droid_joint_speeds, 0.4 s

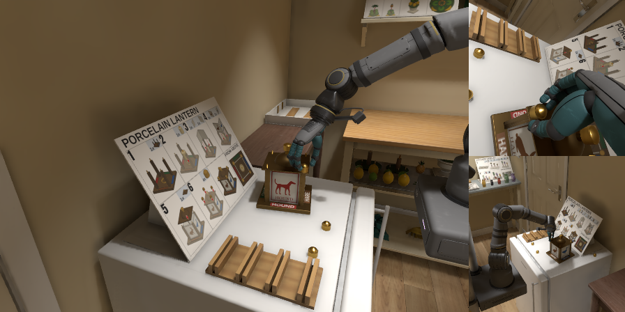R joints 123 -13 127 115 54 42 -79, 464 135 137, -1 -2 -100, 66 75 -2, 28, tips 13 19 104, 18 60 105, 3 59 105. Torso joints 542. Base. Camera 344 825 459, 39 -83 -40, -91 -41 -3

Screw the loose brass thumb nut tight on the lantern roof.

[0.38, -0.93, -0.09, -1.00, 0.14, 1.67, -1.48, 0.66, 0.000, 0.000, 0.000, 0.000, 0.000, 0.000, 0.000, 0.000, 0.000, 0.001, 0.000, 0.000, 0.000]
